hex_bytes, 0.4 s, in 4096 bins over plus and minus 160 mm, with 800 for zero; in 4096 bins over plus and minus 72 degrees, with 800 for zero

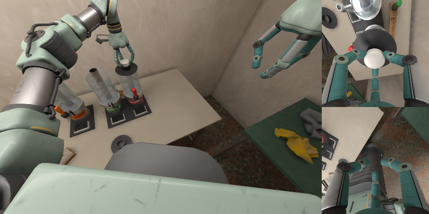R 286 174 255, 0 100 0, 50 0 -87, 32, tips 0 -24 147, 21 12 146, -21 12 146. L -206 341 566, 0 100 0, -64 0 77, 43, tips 0 28 146, 27 -16 146, -25 -15 146. Base. Camera 1527, 0 81 59, 100 0 0

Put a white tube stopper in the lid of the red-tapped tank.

7FF8177FD804800800C688008008008008008008008008008027E48D07FD803800D037FA73174C7288826EE8E78816ED800800800
